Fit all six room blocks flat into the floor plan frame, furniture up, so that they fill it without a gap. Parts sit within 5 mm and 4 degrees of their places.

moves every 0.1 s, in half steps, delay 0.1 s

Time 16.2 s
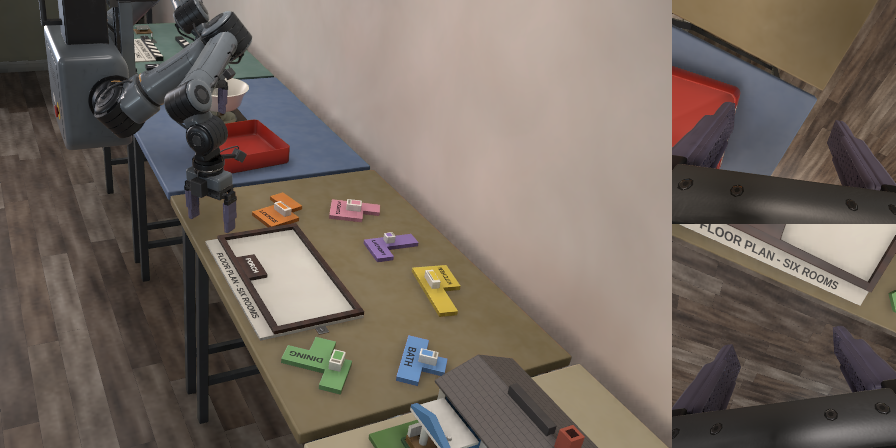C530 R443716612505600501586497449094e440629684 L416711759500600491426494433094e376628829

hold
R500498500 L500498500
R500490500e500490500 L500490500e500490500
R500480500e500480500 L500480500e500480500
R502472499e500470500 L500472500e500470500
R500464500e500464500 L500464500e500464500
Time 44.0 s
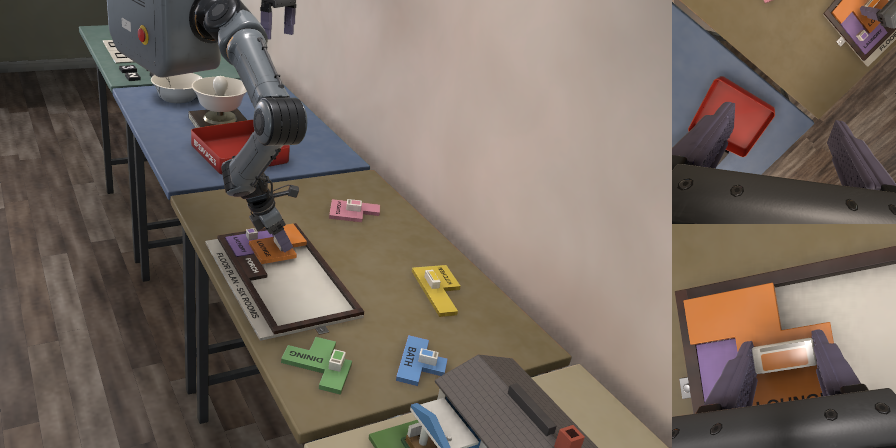C530 R482763672541589520543500410055e479648608 L465649763502600491446494416094e409566820

R500510500
R500508500
R500504500
hold
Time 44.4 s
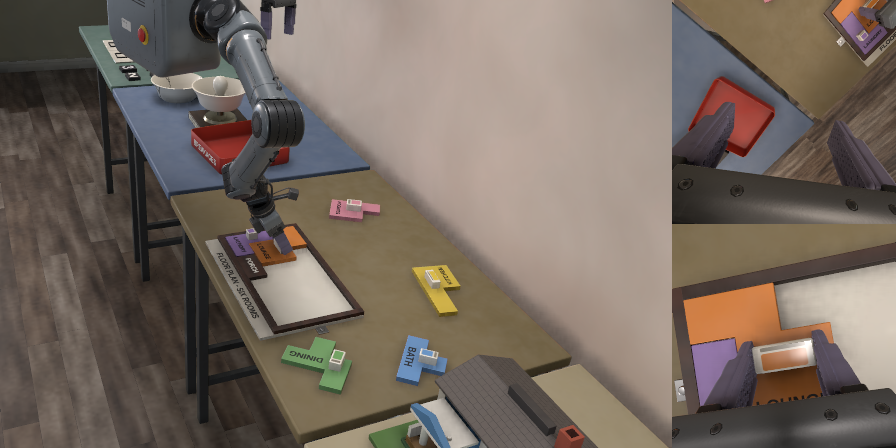C530 R482765672541589520543500410055e478650608 L465649763502600491446494416094e409566820

hold
R500500500500500500514
hold
hold
hold
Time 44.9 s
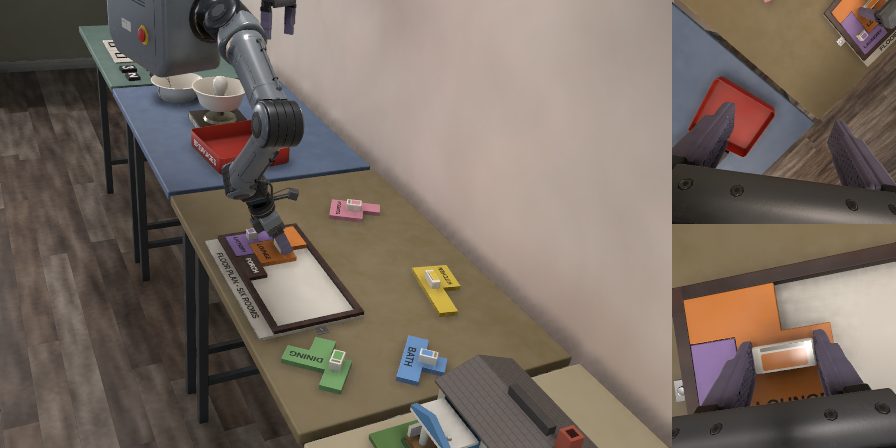C530 R482765672541589519543500410065e478650608 L465649763502600491446494416094e409566820

hold
hold
R501490502500498500500
R504470505
R518452519500492500500
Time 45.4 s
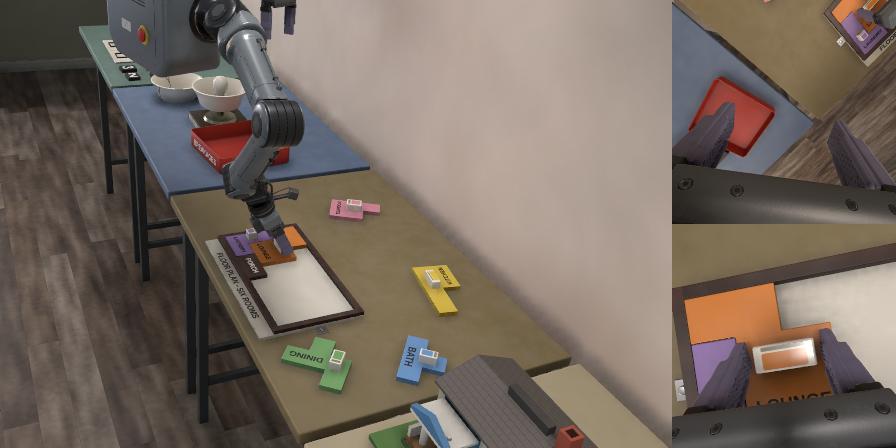C530 R482764672541589520544500410069e478649608 L465649763502600491446494416094e409566820

R533440541500480500500
R549448563500470500493
R561470577502462499500
R564488585502460499500
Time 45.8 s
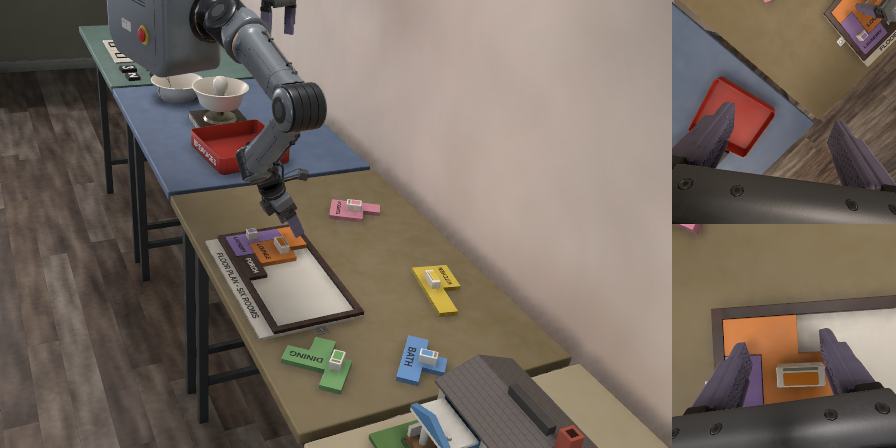C530 R489753680538589525556500417069e490639611 L465649763502600491446494416094e409566820

R566496584500460500500
R566498584502458499500
R566500584502458499500
R563500583500458500500
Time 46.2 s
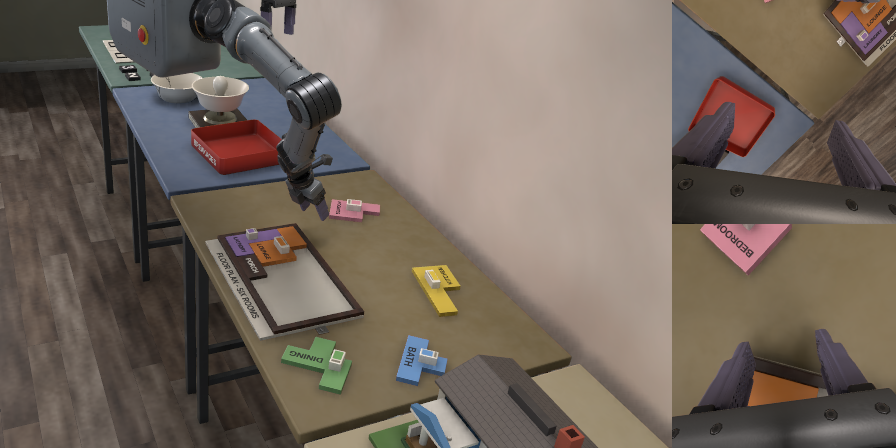C530 R504751699529588537579500438062e496639615 L465649763502600491446494416094e409566820

R563500583500458500500
R565500582501458502500
R563502581501460502500
R559506576500462500500
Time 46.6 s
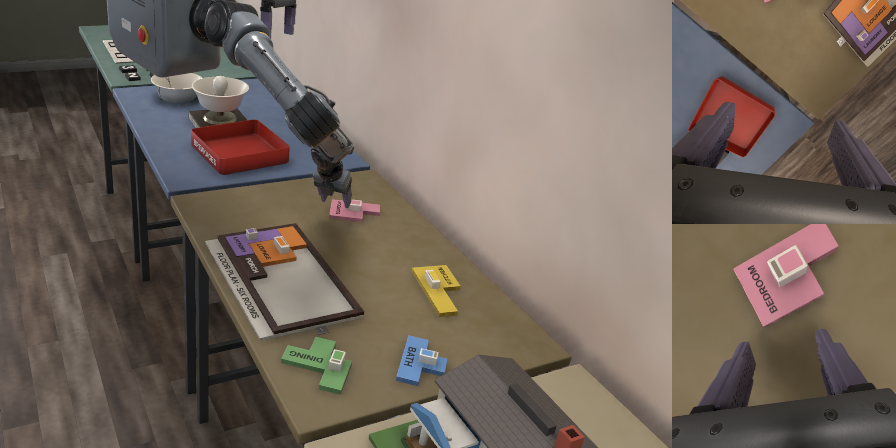C530 R518751718516588545594500466062e496653621 L465649763502600491446494416094e409566820

R548514565500466500500
R538518550500476500500
R522522530500486500500
R509520514500492500500
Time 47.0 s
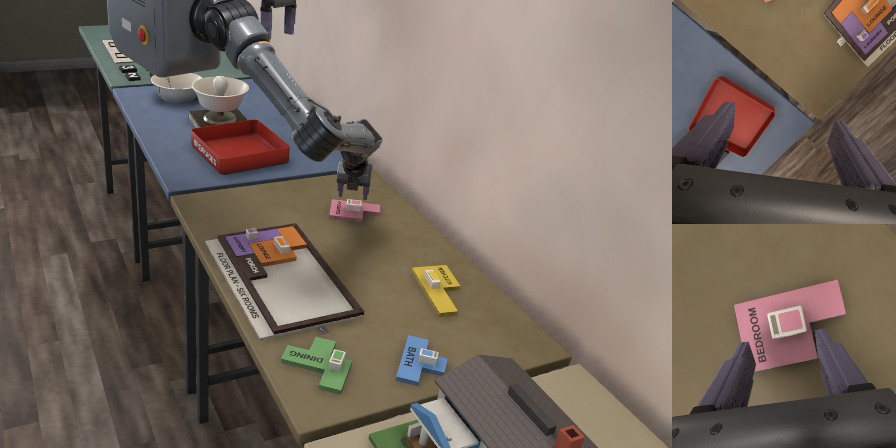C530 R529753732505588548600500490062e500666634 L465649763502600491446494416094e409566820

R503510503
hold
hold
hold
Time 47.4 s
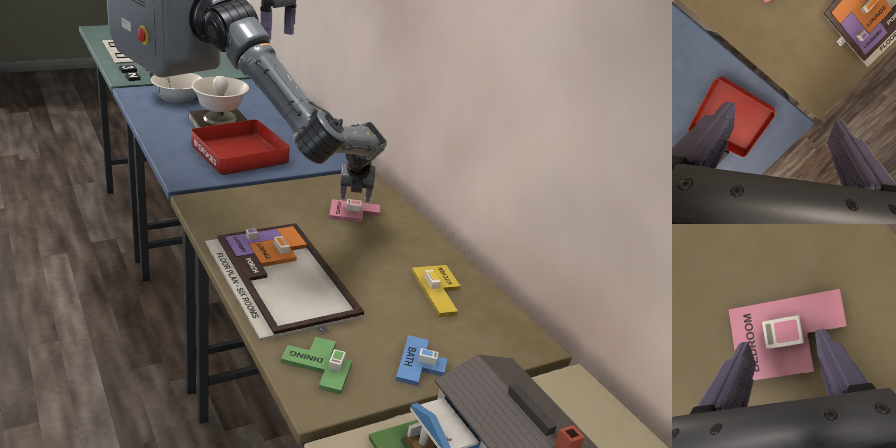C530 R531756734503588548600500494062e500668637 L465649763502600491446494416094e409566820

R500514506
R501528515
R500540523
R502542523
